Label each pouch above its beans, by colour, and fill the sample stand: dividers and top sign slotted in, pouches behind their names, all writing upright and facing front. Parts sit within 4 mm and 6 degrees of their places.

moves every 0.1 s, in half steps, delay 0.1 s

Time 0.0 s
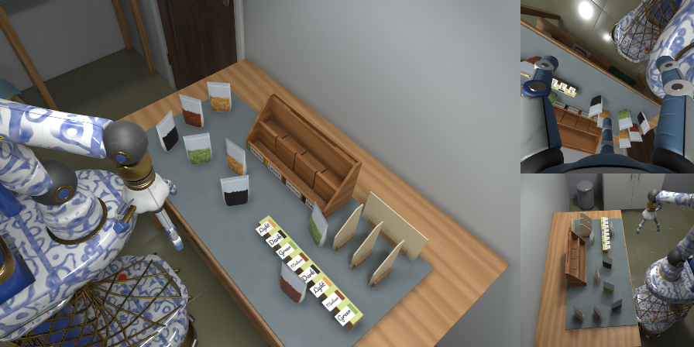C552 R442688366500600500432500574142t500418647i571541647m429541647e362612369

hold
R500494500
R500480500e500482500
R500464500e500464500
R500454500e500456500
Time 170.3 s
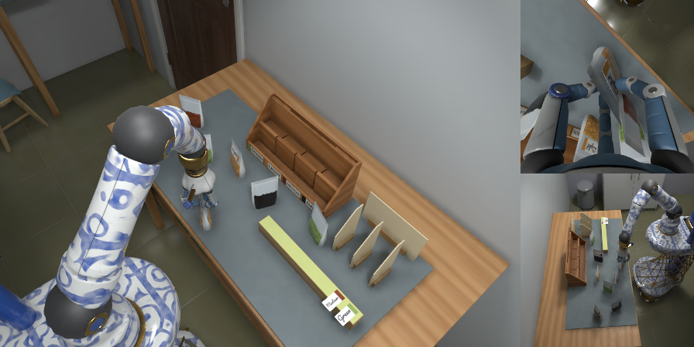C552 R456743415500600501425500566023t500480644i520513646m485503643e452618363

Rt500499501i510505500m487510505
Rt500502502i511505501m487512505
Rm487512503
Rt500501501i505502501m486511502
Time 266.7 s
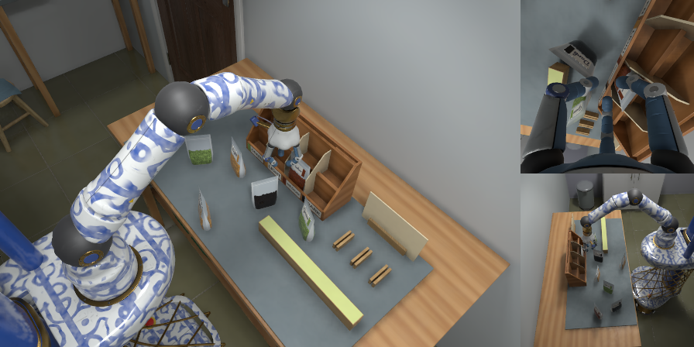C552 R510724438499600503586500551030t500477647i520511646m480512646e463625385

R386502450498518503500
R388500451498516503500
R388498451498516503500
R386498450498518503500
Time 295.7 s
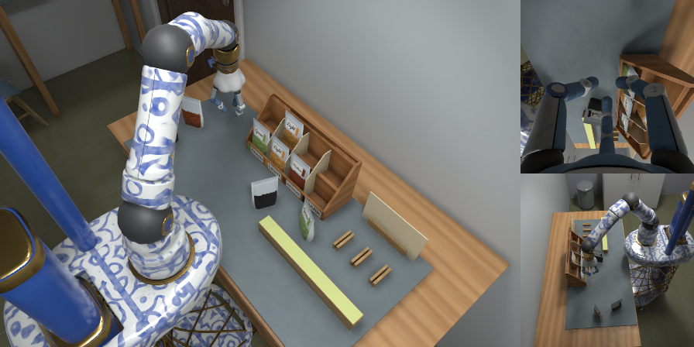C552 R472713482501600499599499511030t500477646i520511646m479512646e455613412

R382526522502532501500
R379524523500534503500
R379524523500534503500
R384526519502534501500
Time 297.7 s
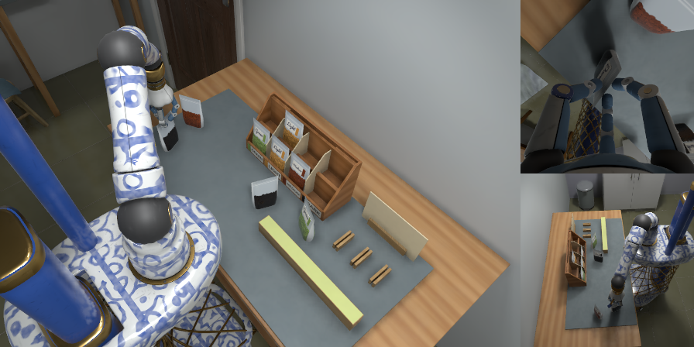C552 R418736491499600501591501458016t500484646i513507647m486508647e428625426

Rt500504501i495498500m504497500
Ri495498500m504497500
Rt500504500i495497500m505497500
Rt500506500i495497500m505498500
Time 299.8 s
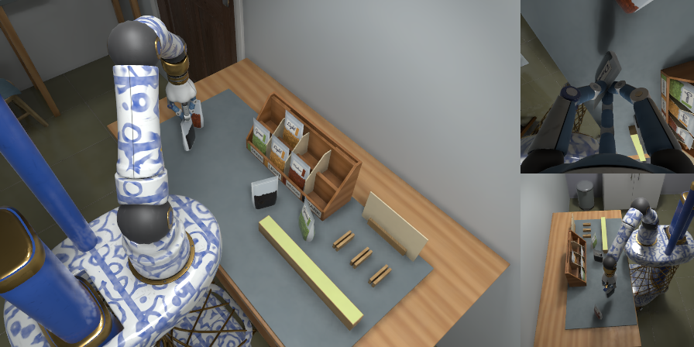C552 R444720478499600501599501487000t500490647i506504647m494504646e444609409

R607464445500474497500
R605462447500474497500
R605462447497476498500
R608462446497476498500
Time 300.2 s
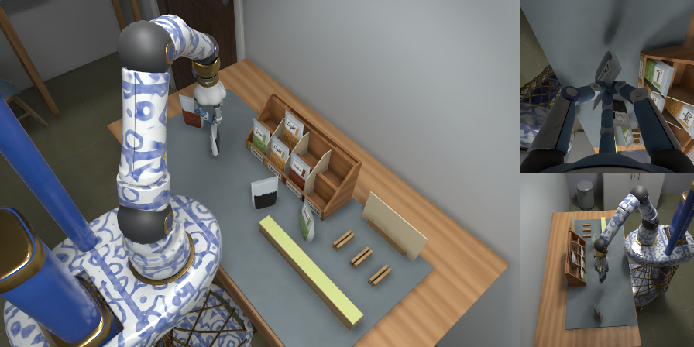C552 R468711466500600501600500506000t500490647i506504647m494504646e451604399

R607464445498474499500
R606464442498474499500
R606466442498474496500
R606468442498474496500
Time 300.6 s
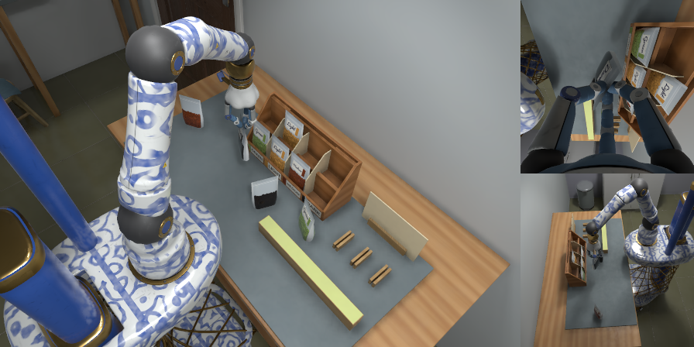C552 R491704454500600501597499525000t500491647i506504647m494504646e457602391

R606470440497474498500
R606474435496476499500
R603480433494476501500
R603488433497474500500
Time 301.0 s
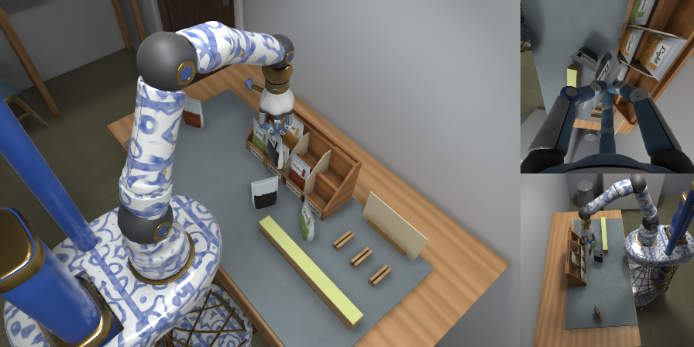C552 R512698442501600499591499541000t500491647i506504647m494504646e462602388

R605498434497474500500
R595508447499476502500
R581516464502480501500
R555518480504486501500
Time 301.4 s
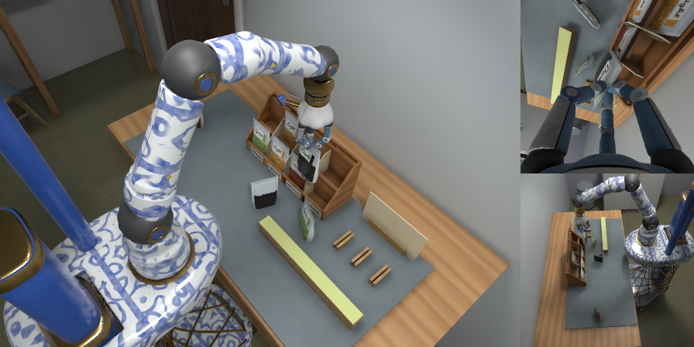C552 R534697429500600498582501557000t500491647i506504647m494504646e472605386

R533514491504492498500
R514506498
hold
R500500500
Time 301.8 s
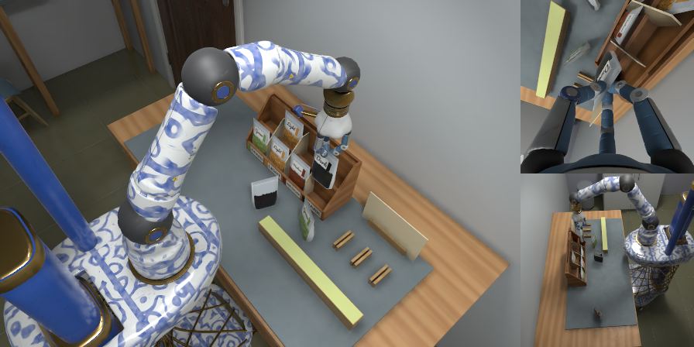C552 R543700426500600500578500563000t500491647i506504647m494504646e478608386

hold
hold
hold
R500518503502500501500
R502540504503502502500
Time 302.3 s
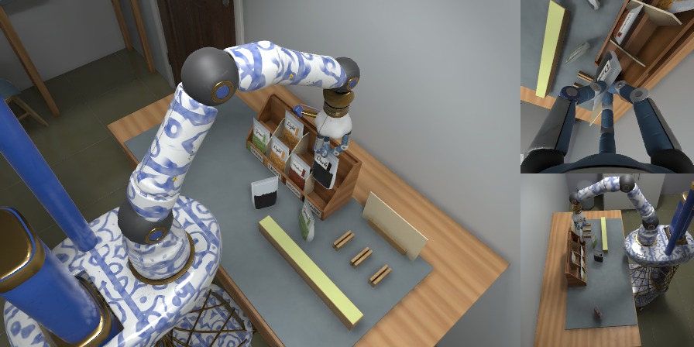C552 R543702426500600501578499563000t500491647i506504647m494504646e478609387

R504550505503502502500
R502554504
R502562501503500500500
R502570501
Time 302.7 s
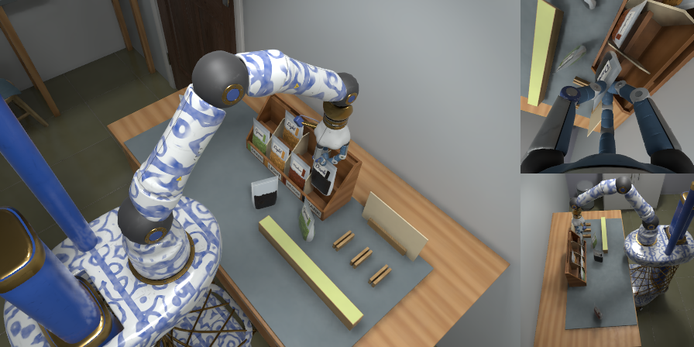C552 R543714427499600503578499562000t500491647i506504647m494504646e483612389

R500574500
R500568500
R500552500
R500536500
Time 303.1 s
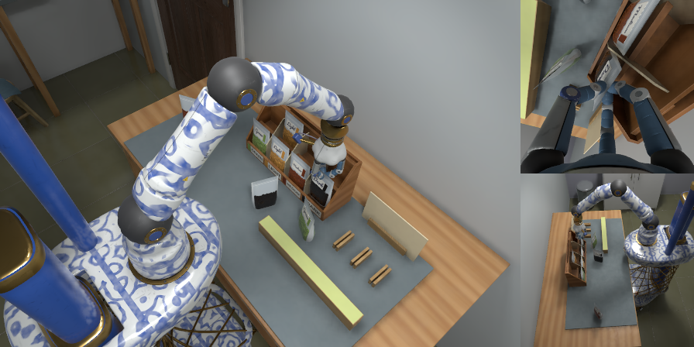C552 R543728427499600503578499562000t500491647i506504647m494504646e487616391

R500526500
R500518500
R498510499
hold
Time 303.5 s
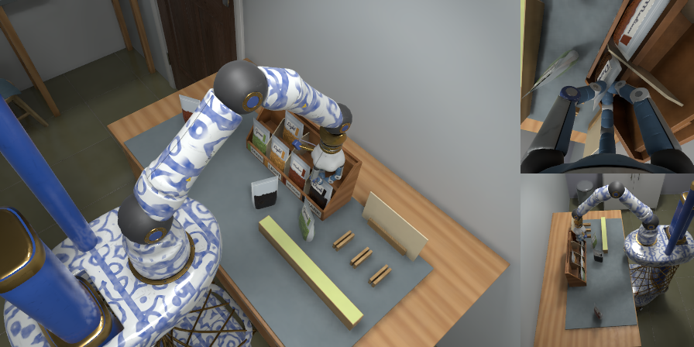C552 R543733427499600503578499562000t500491647i506504647m494504646e490619393

R500500500
hold
Rt500508496i489493493m510494494
Rt500503499i496498498m503498498
R500498500t500499500i501500500m499500500
Rt500499500i501501500m499501500
Rt500498500i502501500m499501500
Rt500498499m498501499
Rt500494500i506503500m495502500
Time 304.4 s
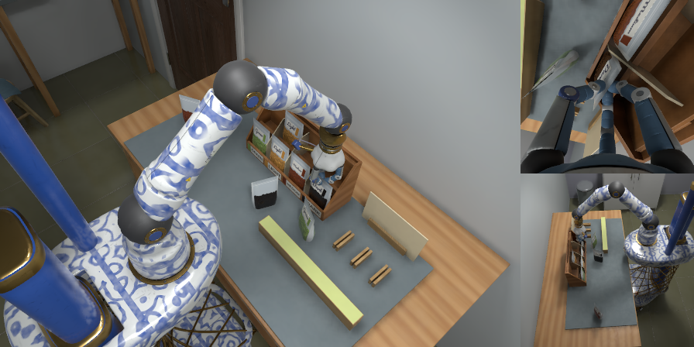C552 R543733427499600503578499562004t500488647i507505647m492505647e490619393

Rt500489500i511506500m490505500
R500496500t500490500i512506500m489506501
R501480498
R500462497500502500500
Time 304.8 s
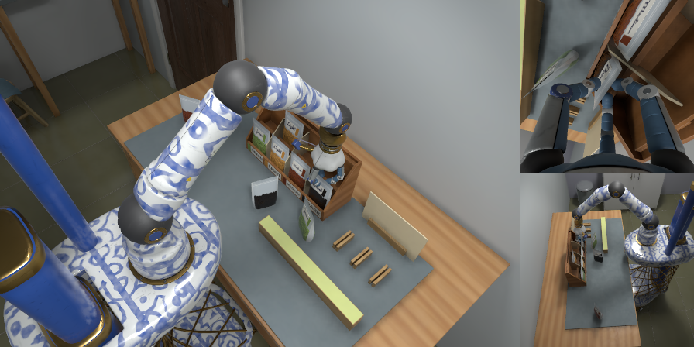C552 R543732427499600503578499562025t500478647i517510647m483510647e489618392

R497460491500506500500
R493466483499512502500
R481480457497524500500
R469496432497534500500
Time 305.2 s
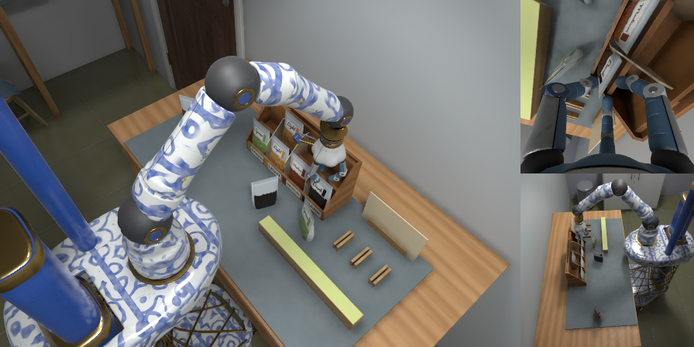C552 R542724424499600503582499557030t500477647i520512647m480512647e484613389

R463508420497540500500
R467514421497540500500
R475516438497532500500
R484516460497520500500
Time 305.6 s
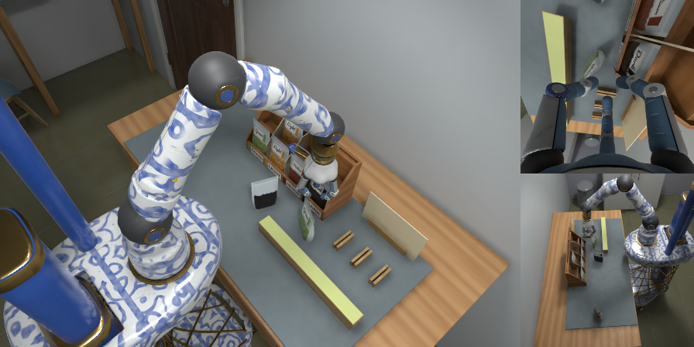C552 R535726408500600502595500531030t500477647i520512647m480512647e479608384

R492510480497510500500
hold
hold
R500500500500500500500
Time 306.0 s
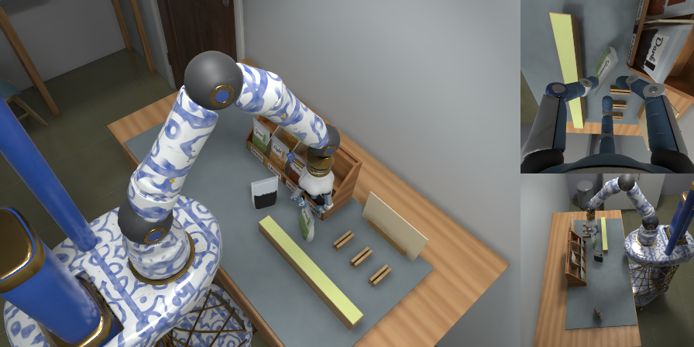C552 R534728404500600500597500524030t500477647i520512647m480512647e479608384

hold
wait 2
R500516500t500505500i495497500m505497500
R498532499500502500500
R497536498t500505500i495497500m505497500
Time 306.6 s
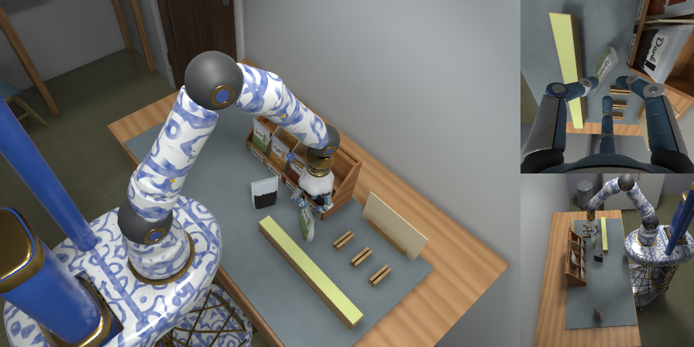C552 R533729404500600500597500524029t500477647i520511647m481511647e480609384

R496530499t500505500i495497499m505497499
R497518500t500505500i495497499m505497499
Rt500505500i495497500m505497500
Rt500505500i496498500m504497500
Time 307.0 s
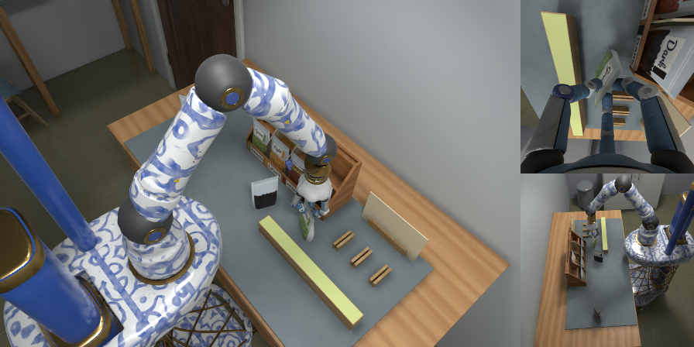C552 R533736404500600500597500523013t500485647i513507646m488507646e483611386

Rt500505500i496498500m504497500
Rt500505500i495497500m505497500
Rt500501500m505497500
Ri495497500m500500499
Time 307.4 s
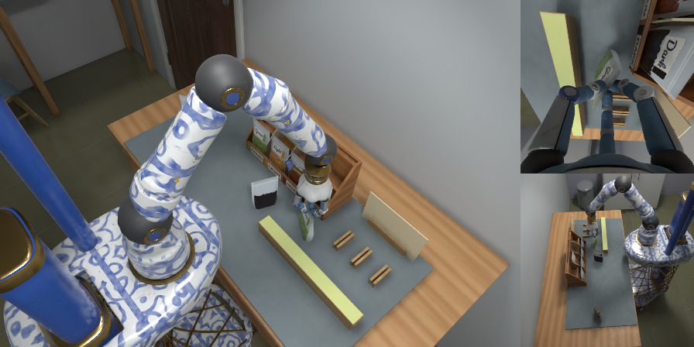C552 R533736404500600500597500523004t500489647i509505647m492505647e483611386

Rt500504498i497498498m503498498
Rt500509496i493495495m508495495
Rt500513494i489493492m513492492
Rt500513494i487492491m514491491
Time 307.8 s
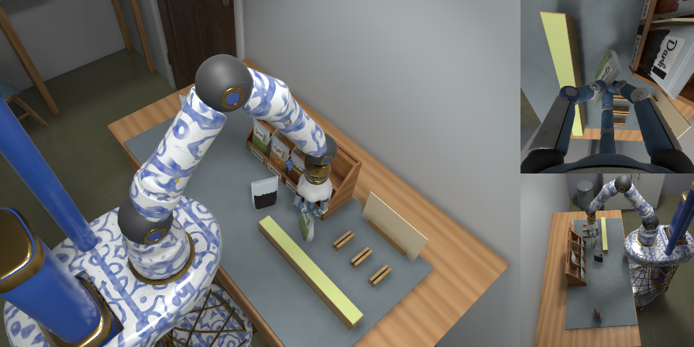C552 R533736404500600500597500523001t500490647i507505647m493505646e483611386

Rt500512494m512491492
Rt500511494i488491491
hold
R500496500
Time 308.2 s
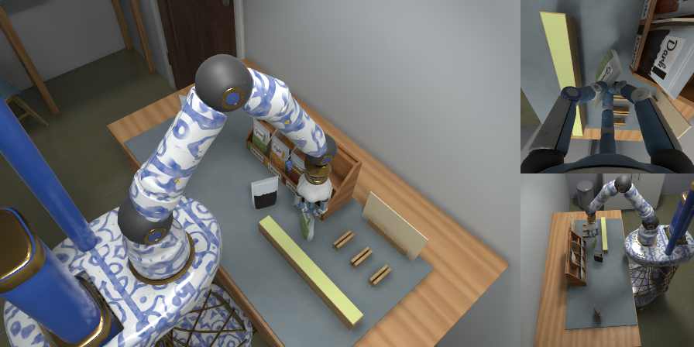C552 R533736404500600500597500523000t500491647i506505646m494505646e483611386

R499476502500498500500
R496452509500496500500
R489430534500492500500
R482416558500488500500
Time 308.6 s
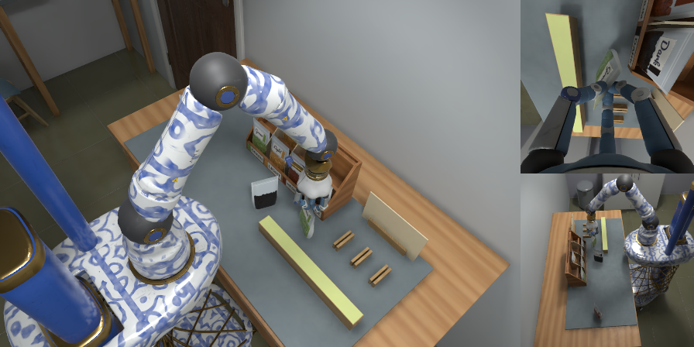C552 R532729405500600501597500525000t500491646i506504646m494504646e477607384

R472414578500486497500
R466418591500486497500
R462424600500484500500
R459430603502484501500
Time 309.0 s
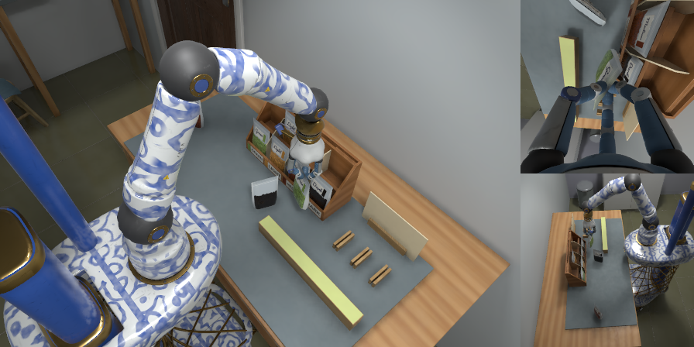C552 R526710423502600500593498536000t500491646i506504646m494504646e467603386

R453440609502484501500i489491492m511490492
R449448611500484503500
R450460617499484504500
R455468617500484507500
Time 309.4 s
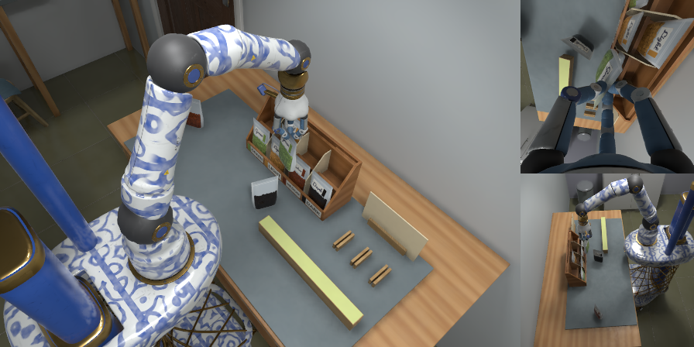C552 R517698444501600501589499545000t500491647i506504646m494504646e464603390

R459472622501484506500
R466476622500484503500
R478480616500484500500
R489484602501486498500
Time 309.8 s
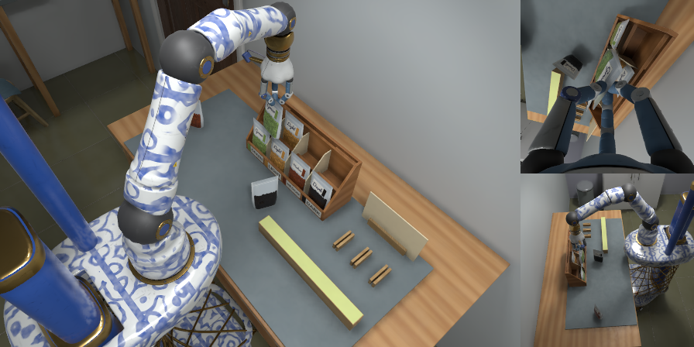C552 R507692470497600499583502556000t500491647i506504646m494504646e467611403

R499488575502490497500
R502494546502494497500
R503498519
hold
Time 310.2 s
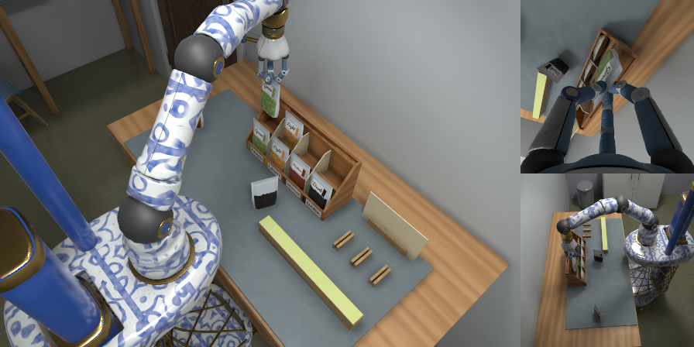C552 R506689488499600499578501562000t500491647i506504646m494504646e469622416

hold
hold
hold
R511514508500498497500
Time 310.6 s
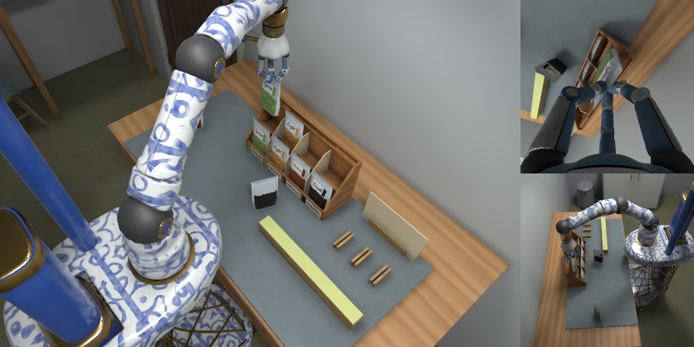C552 R506689488499600500578501562000t500491647i506504646m494504646e469622416

R520532517501498496500
R517554514501500496500m510489492
R508566506
R502574501
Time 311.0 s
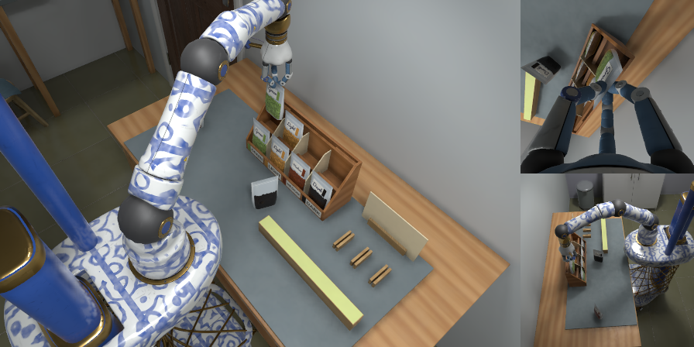C552 R509698490502600500578499563000t500491647i506504646m494504646e471625418

R502574501500500500500
R500558500
R501540498
R501526498
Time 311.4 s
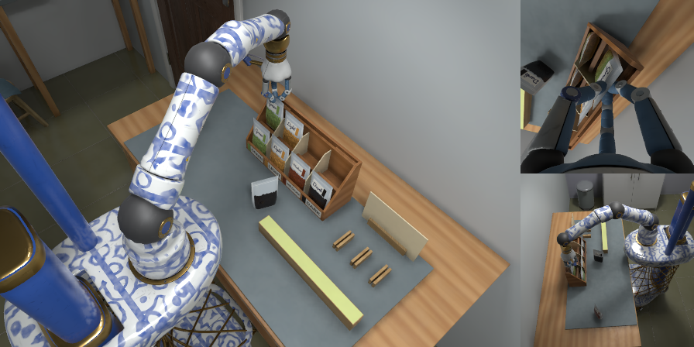C552 R510712491502600499578499563000t500491647i506504646m494504646e472629421

R500520500
R500510500
hold
hold
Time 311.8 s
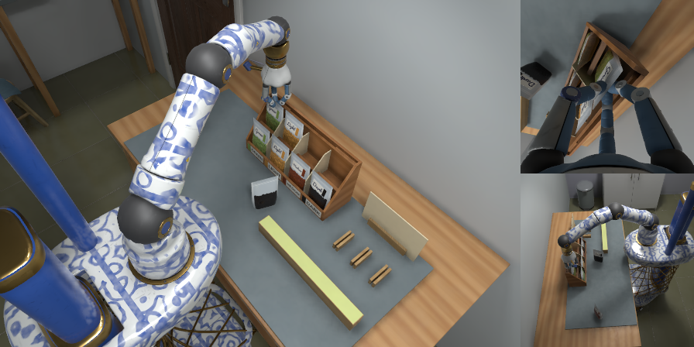C552 R510715490502600500578499563000t500491647i506504646m494504646e472630421

Rt500506497i495495497m505495497
R500498500t500499500i499500500m501500500
Ri501501500m499500500
Rt500499500i501501500m498501500
Rt500499499i502501499
Rt500498499i503501499m497501499
Rt500491500i509504500m491505500
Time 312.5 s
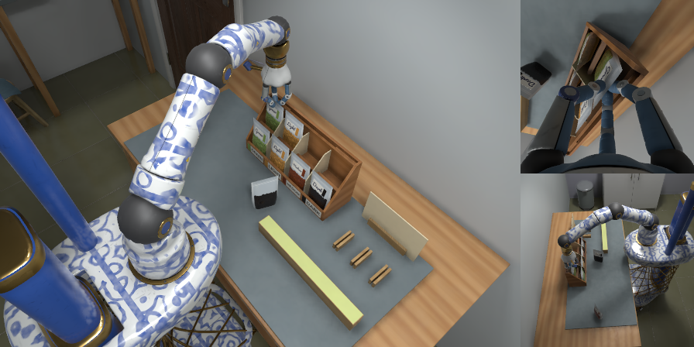C552 R510715490502600500578499563005t500488647i508505646m492505647e472630421

R500496500t500487500i512506500m488507500
R498476499t500490500
R498460499500498500500
R497462500500488500500i503502501
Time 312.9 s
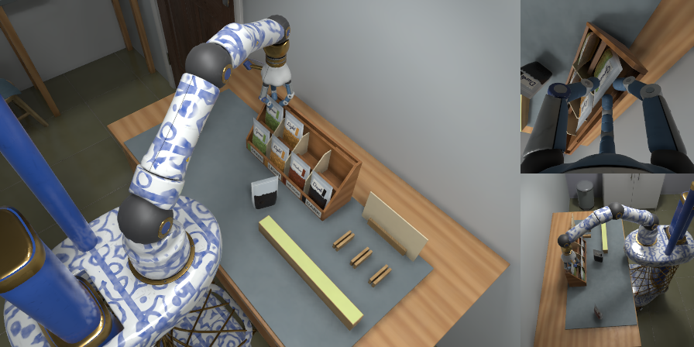C552 R510713490502600500578499563026t500477647i517510646m482510646e472629421

R496474502500478500500
R489482505498462499500
R481486506498450499500
R474488509500442500500
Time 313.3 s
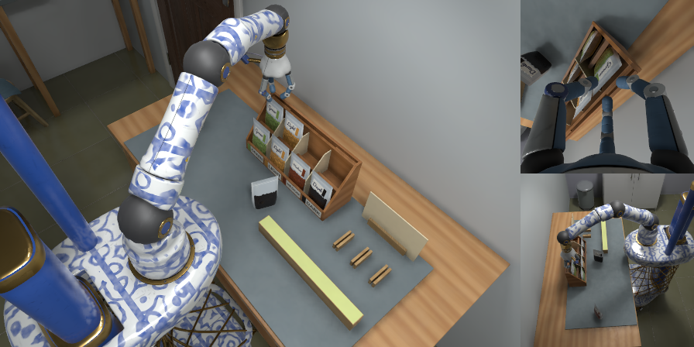C552 R508707491502600500566499575031t500476646i521512647m480512646e472627420

R468490512499440502500
R462494512497442500500
R458496515498442499500
R455498515500442500500
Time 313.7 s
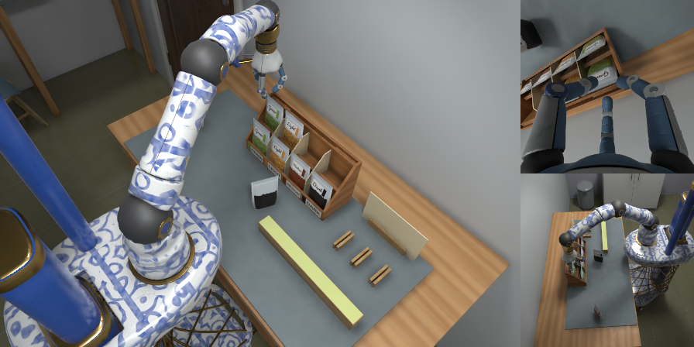C552 R500705494502600500522499598031t500476646i521512647m480512646e470625419

R455502515499440502500
R457506516497440500500
R455510515497440500500
R456512513500442500500
